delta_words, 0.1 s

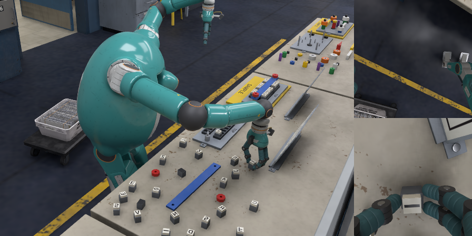R 334 924 1256, -1 100 -1, 63 0 -78, 23, tips 0 -22 146, 12 18 147, -12 19 147. L 183 706 2051, 1 100 0, -11 0 -99, 126, tips 0 75 145, 12 -74 147, -12 -74 147. Base. Camera 954, 2 51 86, 100 -4 0

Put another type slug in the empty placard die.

R left 1 up 24 away 4 tipaway 0 close 16t500510496i500493497m500493497 L right 0 B500500500
